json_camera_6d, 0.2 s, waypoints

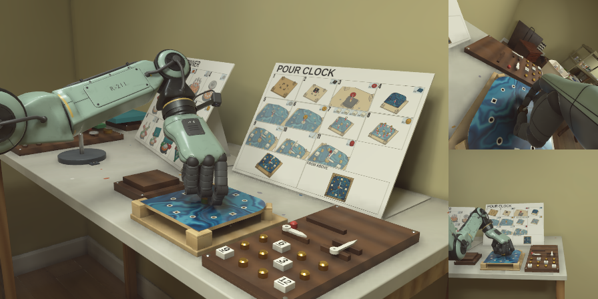R -34 98 873, 0 97 24, 45 21 -87, 8, tips 23 37 128, 24 74 131, 8 54 76, -13 52 68. Camera 1164, 0 -97 -24
{"arm": {"position": [-0.034, 0.098, 0.873], "rotation": [0.892, -0.111, 0.439, 0.453, 0.214, -0.866], "gripper": 0.008, "thumb": [0.023, 0.037, 0.128], "index": [0.024, 0.074, 0.131], "middle": [0.008, 0.054, 0.076], "ring": [-0.013, 0.052, 0.068]}}

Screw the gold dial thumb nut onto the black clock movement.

{"arm": {"position": [-0.034, 0.099, 0.872], "rotation": [0.760, -0.158, 0.631, 0.650, 0.182, -0.737], "gripper": 0.010, "thumb": [0.023, 0.036, 0.128], "index": [0.024, 0.075, 0.131], "middle": [0.008, 0.054, 0.076], "ring": [-0.013, 0.052, 0.068]}}
